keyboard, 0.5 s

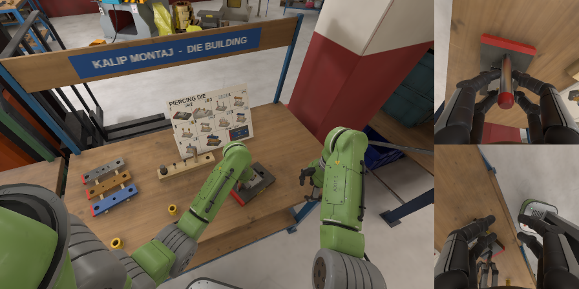R 330 632 322, 0 100 0, 2 0 -100, 37, tips 18 -26 146, 18 27 146, -18 27 147, -18 -27 147. L 107 719 414, 19 96 23, -76 0 65, 15, tips 18 15 146, 18 -17 146, -18 -6 146, -18 6 146. Base. Camera 820, 0 76 64, 100 0 0

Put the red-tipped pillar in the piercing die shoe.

R> x1 L> f3 s1 z14 thumb 0 13 1 index 0 -12 1 middle 0 -16 2 ring 0 16 2
